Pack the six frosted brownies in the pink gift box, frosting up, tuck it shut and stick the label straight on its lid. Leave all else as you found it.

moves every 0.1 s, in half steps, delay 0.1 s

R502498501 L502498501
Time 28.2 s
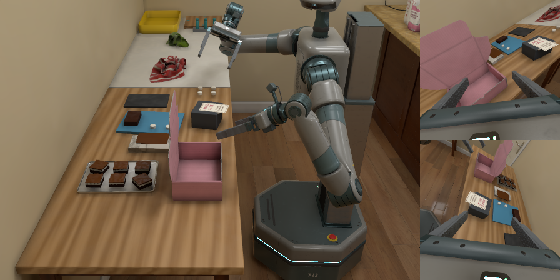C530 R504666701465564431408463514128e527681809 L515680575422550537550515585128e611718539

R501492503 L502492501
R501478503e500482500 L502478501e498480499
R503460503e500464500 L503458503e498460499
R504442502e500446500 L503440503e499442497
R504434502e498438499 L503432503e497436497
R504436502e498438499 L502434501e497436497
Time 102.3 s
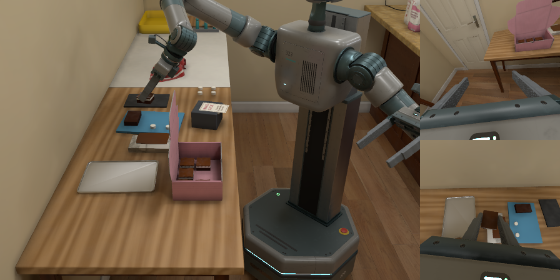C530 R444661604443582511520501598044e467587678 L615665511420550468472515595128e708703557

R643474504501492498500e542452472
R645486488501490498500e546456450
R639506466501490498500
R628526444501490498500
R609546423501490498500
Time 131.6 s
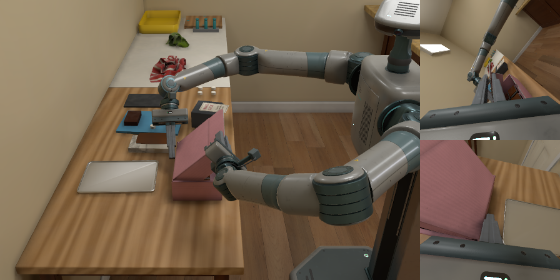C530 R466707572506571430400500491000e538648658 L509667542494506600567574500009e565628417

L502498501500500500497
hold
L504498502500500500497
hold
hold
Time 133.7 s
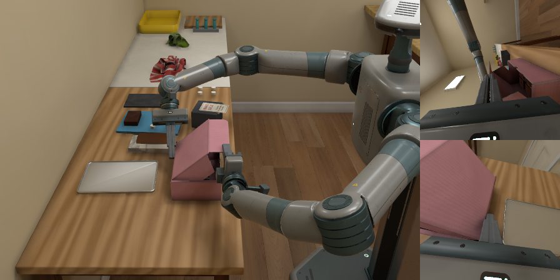C530 R466707572506571430400500491000e538648658 L512677542491499600492600500003e567644414

L495522502500498554500
L493522501500498552500e489528511
L491520501499498551500e488526513
L490518503499498551500e485522516
L488518502499498551500e486516514
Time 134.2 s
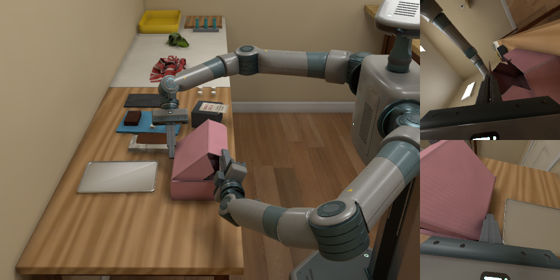C530 R466707572506571430400500491000e538648658 L511682542492496600458591501003e566648415

L488518502499500551500e482514517
L487518501499500551500e482518518
L484516502499500551500e482514518
L486514503498498547500e478508521
L495504502499498523500e487492512
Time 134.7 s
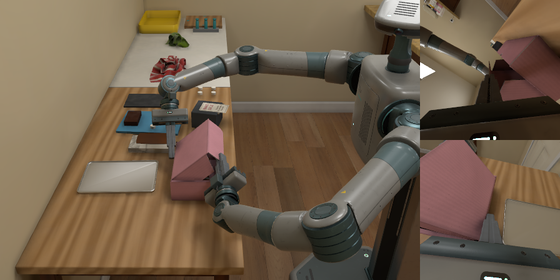C530 R466707572506571430400500491000e538648658 L508686542494493600429571500003e563652418

L506496502499498493500
L514486502499500470500
L517482500498500456500
L517480500501500451500
L517478500500500448500
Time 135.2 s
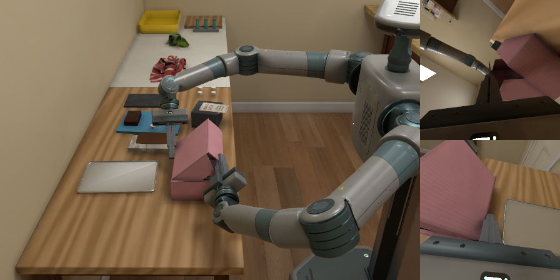C530 R466707572506571430400500491000e538648658 L508686542493494600431572500003e562649418

L517476500500500448500
L514476502500500448512
L513474501501502451500
L513474501501502451517
L510476502499502454500
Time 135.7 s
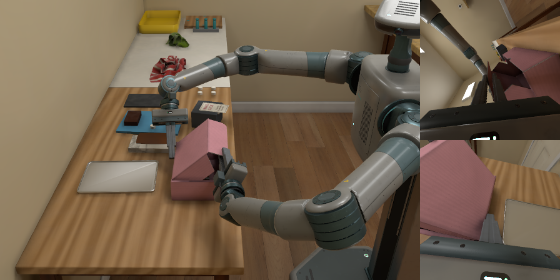C530 R466707572506571430400500491000e538648658 L511681542491497600462592500015e564642417

L508480497499500459500
L508486475501500472500
L507490451500498485505
L506482433496492488500e547470463
L503470428493482484504e564462455
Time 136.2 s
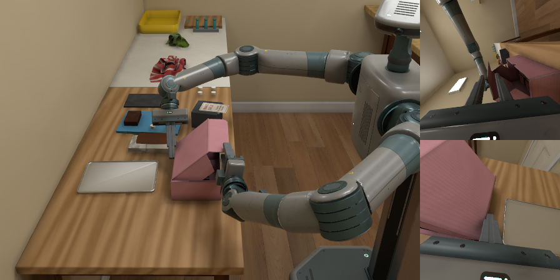C530 R466707572506571430400500491000e538648658 L512678539491499600486599500031e566636415

L499458444492474477500
L494452461492468473504
L493448480493468469500
L491448490492466467505
L492450503493468465500
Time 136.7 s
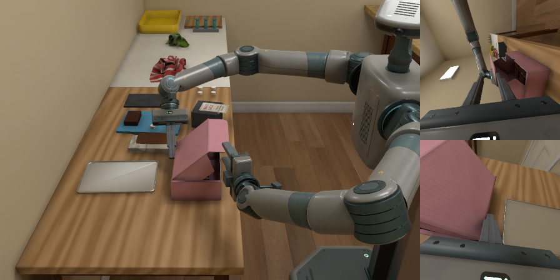C530 R467707572506571430400500491000e538648658 L512671528475506597502600494039e580628406

L490452513495468465505
L494458526495472465500
L495464535496476468500
L500470543495478470504e480552502
L501476550494480472500e462564515
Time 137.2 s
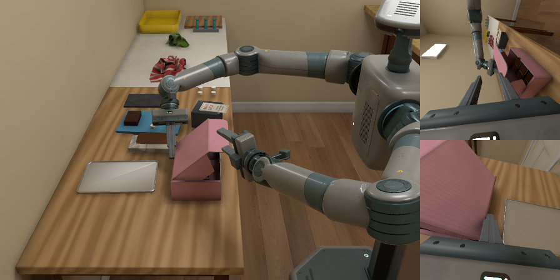C530 R467707572506571430400500491000e538648658 L509662530458518589527596493049e585627403

L502478553494480472504e449560525
L503480566494478472500e430536540
L505480582491476468503e404514567
L510484603489472468500e378494593
L511484617488470467504e363468624
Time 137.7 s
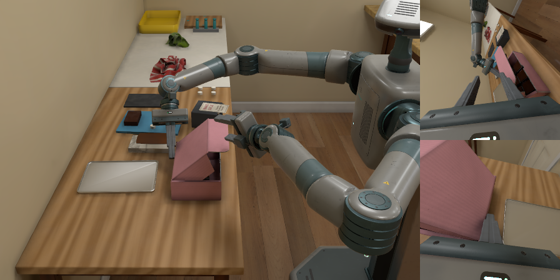C530 R467707572506571430400500491000e538648658 L510658542451532581548588494060e574636409

L513490622488470467500e364456639
L512496619488470467500e374444656
L501504598489476474500e403456633
L490516567492482482500e435478597
L483518536e466496553
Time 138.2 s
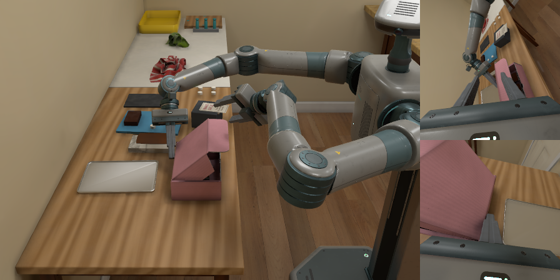C530 R466707572506571430400500491000e538648658 L511657565446550568567574499064e549627435

Le484508524
L497506503
L502502501500500500500
hold
L502498501
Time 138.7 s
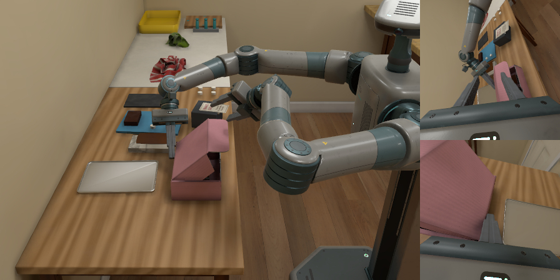C530 R466707572506571430400500491000e538648658 L509660570445554564570571500064e544627442

L500502500
R500498500 L493522497
R498498499 L486540497
L486552497
L490554498e497538497
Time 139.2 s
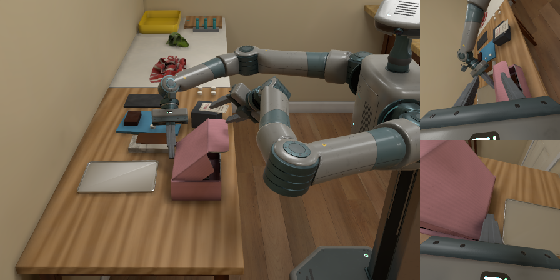C530 R466707573506571430400500491000e538648658 L508662570445554564570571500064e544629442

L496552500e496538498
L497550501
L497548501
L496550500499500497500
L494550500
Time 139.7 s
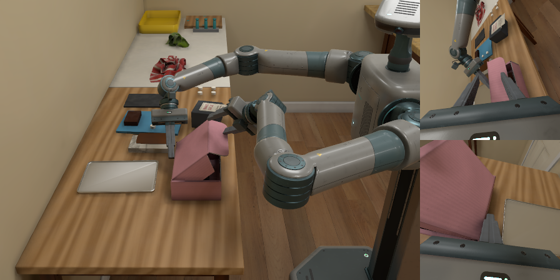C530 R466707572506571430400500491000e538648657 L506673569445554564570571500064e544637441

L491548501
L487548499
L483546500
L481544499e500530500
L483540500499500502496e500526500
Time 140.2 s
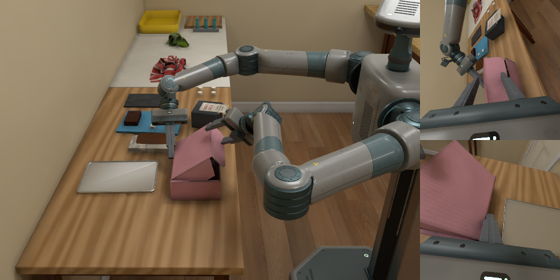C530 R466707572506571430400500491000e538648657 L504682569446555564571570500064e543645442

L492540499e500528504
L501538498499498502488e501532503
L509536499
L517536500500498500494
L522538500
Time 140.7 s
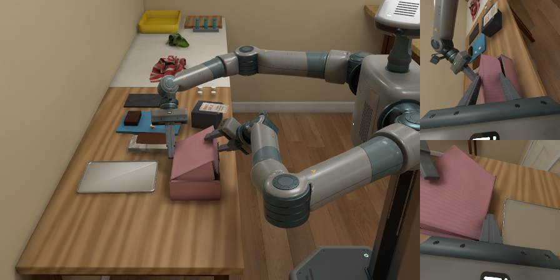C530 R466707572506571430400500491000e538648657 L503690569446554564571570500053e544651442

L528538501501500498500
L530540499500500496500
L530542499501500492510
L529548499498500488500
L522548500500500489503e504522502
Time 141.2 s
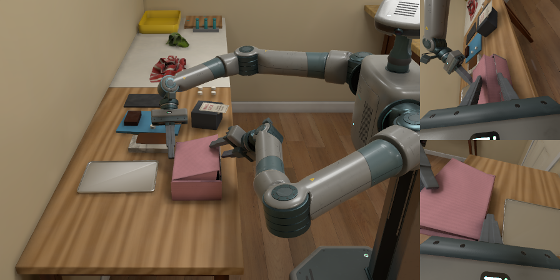C530 R466707572506571430400500491000e538648658 L507698569447555564572569500058e545658441

L517542500500502489500
L513534501
L508520501500500496500
L504510500499500497500
hold
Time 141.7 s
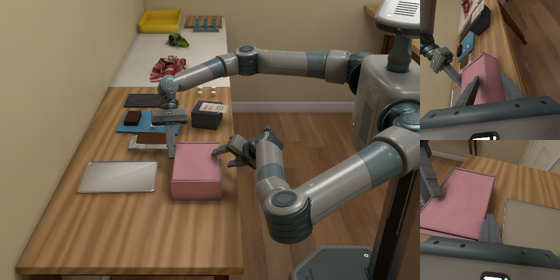C530 R466707572506571430400500491000e538648657 L510706569450558565576565500062e546662441

hold
hold
R488482514 L506480496
R475466531 L510460491
R468438558 L516428483
R476422581499502502510 L520408478501500498500e503424476
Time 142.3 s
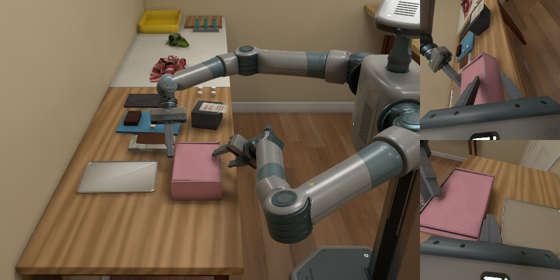C530 R464706574506571430400500491000e537647657 L510704569451559564576564500061e546660441

R493418603499508502500 L521402474504498495500
R510428619499516502514 L521406474506496490500
R526446627498526499500 L517424479507494488500
R539466632498534499515 L513440484507494488500
R547478634496538498500e599486639 L509464489506496491500
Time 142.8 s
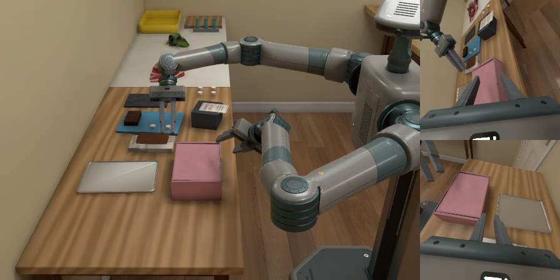C530 R462692594501571429400499498024e543641669 L514687564452559565579561503061e547647436

R552484633496540500515e607486634
R553484634496538500500
R553484634496540500515
R553486634496540500500
R553486634496540500514
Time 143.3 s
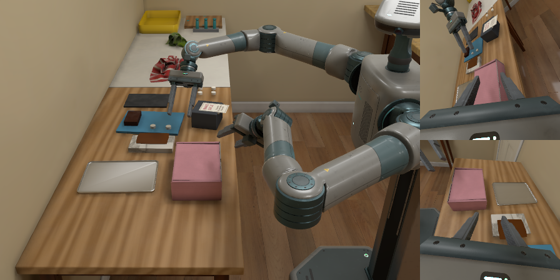C530 R471688621481569430403499525069e565638696 L515683563453559566581558506061e549644434

R551486629497538501500
R549486624497536501507e610494564
R542488603497530501500
R533490583498524499500
R523492550
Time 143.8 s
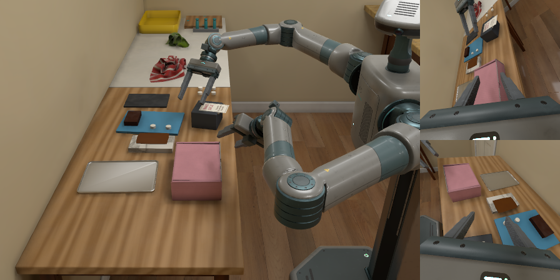C530 R481686647463567436413499550090e589637712 L515683563453559566581558506061e549644434

R512496524500508500500
hold
R503498499
hold
hold
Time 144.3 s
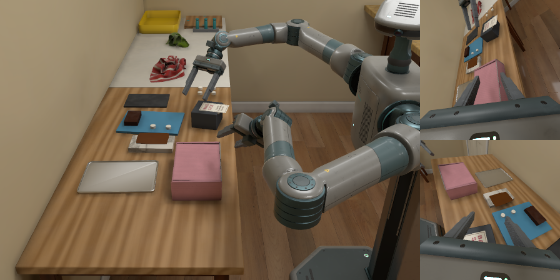C530 R484685653458566438417500556090e595637715 L515683563453559566581558506061e549644434

hold
hold
R502496496 L502498496
L502498494
hold
R502496496
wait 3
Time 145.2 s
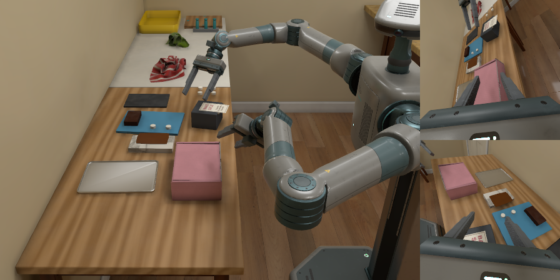C530 R484685653458566438417500556090e595637715 L515683562453559566581558506061e549644433

B497497495
B490490481
B479480462
B471473448
B468470445
B472474451
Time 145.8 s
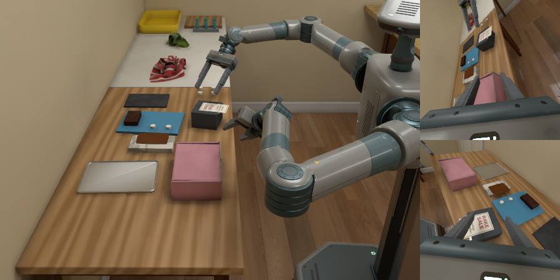C530 R500685674453567442422500563090e617637726 L523683581460559570582558499061e545644450

B481482466
hold
hold
hold
L502500501500500500500
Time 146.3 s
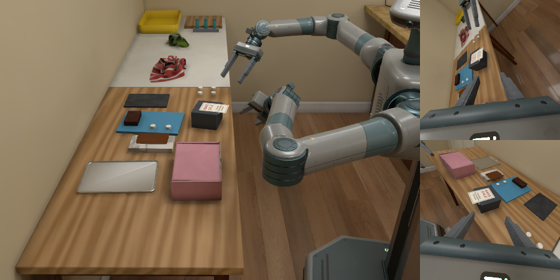C530 R522685697447566447429500571090e642637737 L535683602466559573581558491061e544644468

R510496506500500500500 L512494507
hold
hold
hold
hold
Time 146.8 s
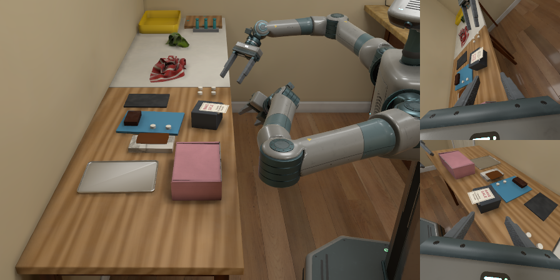C530 R522685698447567447429500571090e642637737 L535682603466559573581558490061e543644469

hold
hold
L500494522497496507500
L494490547494490515497
L491486581488482523500
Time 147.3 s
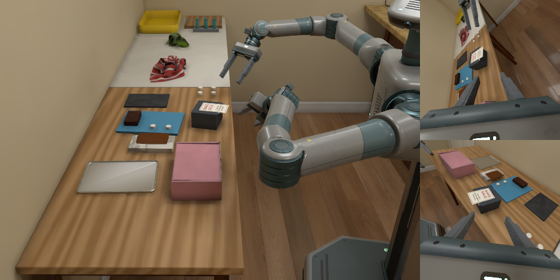C530 R521685697448567447429500570090e642637737 L535683603466559573581558491061e543644470

L489482601484478528500e448472682
L495478614481474531500
L499476618480472533496
L506476617478470532500
L509480616478470532497
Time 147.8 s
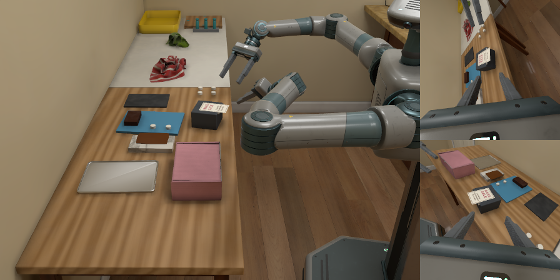C530 R521685697448567447429500570090e642637737 L533680622446559560570571494054e534639504

L507490611475470529500e531458722
L505500606473472528500e549460710
L495514597472472525500e564450694
L489526591473472524497e571460676
L477544577475476520500
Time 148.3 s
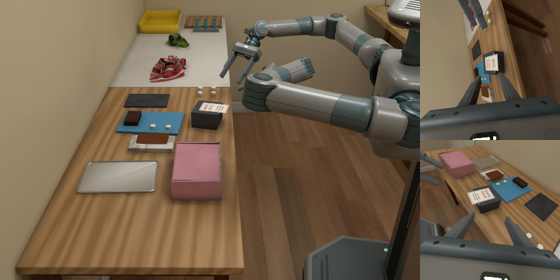C530 R521685697448567447429500570090e642637736 L533679645425554537556583493051e540631548

L469560561479482515500
L467568538
L470562520494496504500
L480542507
L489522500500500500500
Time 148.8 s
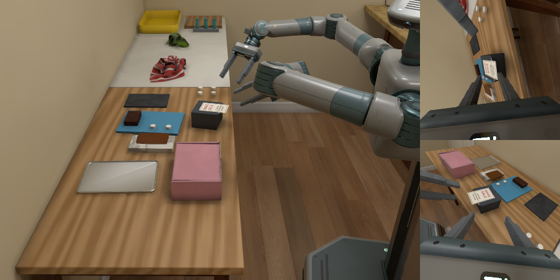C530 R521685697448567447429500570090e642637736 L528690657416550520548587488048e549632569

hold
hold
hold
hold
hold
hold
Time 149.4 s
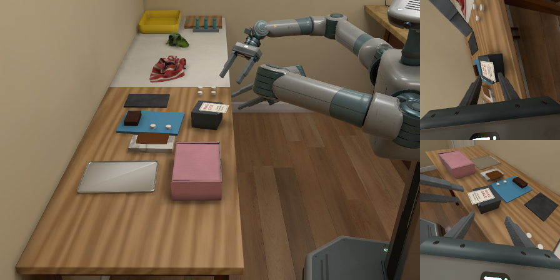C530 R521685697448567447429500570090e642637736 L526693658416550520549587488048e549634570

L502496496
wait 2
L483512500
L464526503
L446536506500498500500
L438536509
L442524509
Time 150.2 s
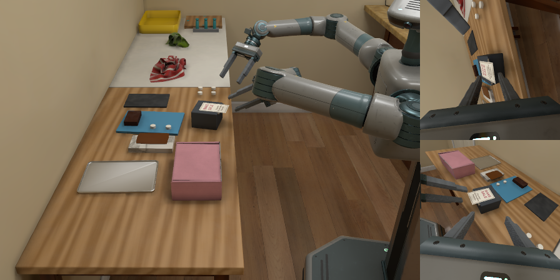C530 R521685697448567447429500570090e642637736 L522696658416550520549587488048e549636569

L454512507
L472502504
L487500501
hold
hold
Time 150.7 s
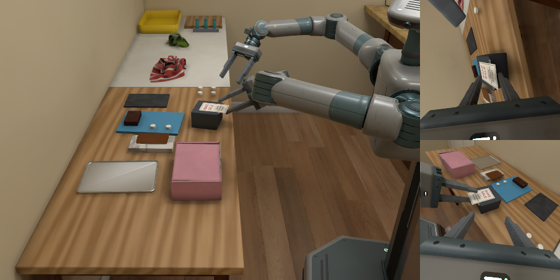C530 R521685697448567447429500570090e642637736 L513699660416550520549587489048e548639569

hold
L502496496500500500465
hold
hold
L503498499
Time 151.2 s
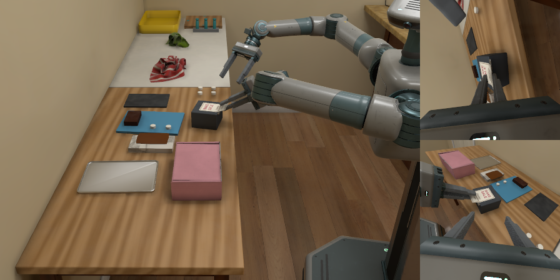C530 R521685697448567447429500570090e642637736 L513699660416550520549587488013e548639568

hold
hold
hold
L502498496500500500496
hold
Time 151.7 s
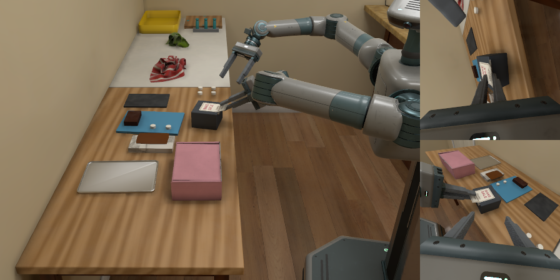C530 R521685697448567447429500570090e642637736 L513700660416550520549587488013e548639569

L502498496500500500497
hold
L501494498500500500497
L501480498
L501462498
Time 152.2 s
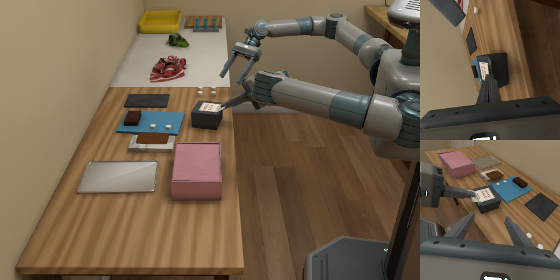C530 R521685697448567447429500570090e642637736 L513699660416550519549586488000e548639569

L501446498
L503436499
L501430498
L498430499
L494422500
